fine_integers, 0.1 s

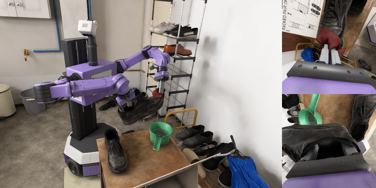R 475 -141 760, 9 36 -93, -41 -84 -36, 75. L 555 58 839, 25 -48 -84, -79 40 -46, 10. Base. Camera 951 -834 1277, -46 77 -43, 84 54 6
47520,-14107,76035,-26983,6066,-181,7544,55545,5770,83858,14683,-26085,8853,1048,0,0,0

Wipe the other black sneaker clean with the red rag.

47850,-13931,76170,-26907,5909,-907,9400,59671,5000,84197,14665,-26163,8692,617,20,-7,-5
